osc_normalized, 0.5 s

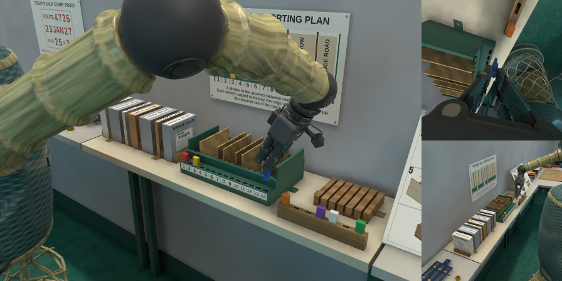R 712 -184 142, -26 42 -87, -86 -52 1, 11. Base. Camera 294 -976 585, 30 87 -40, 94 -34 -3

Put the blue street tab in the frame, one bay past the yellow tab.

[-0.326, 0.675, -0.005, 0.000, 0.000, 0.000, 1.00, 0.000, 0.000, 0.000]
